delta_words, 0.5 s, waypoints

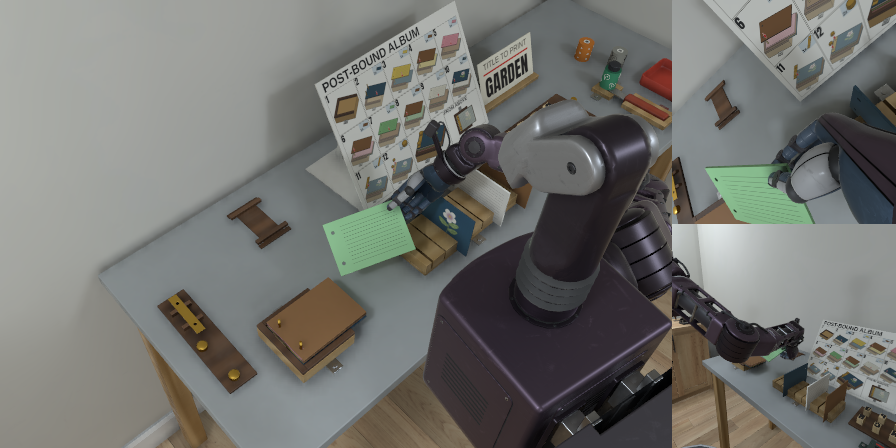R 102 945 838, -75 38 -53, -8 75 65, 0, tips 13 33 104, 17 45 105, 1 42 105, -11 41 102, -23 40 92. Base. Camera 1895, 0 77 64, 100 0 0

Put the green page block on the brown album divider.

R left 45 down 30 near 23 tipnear 18 ccw 12 tipright 5t500527485i499483491m503493496r501498499 B500500500
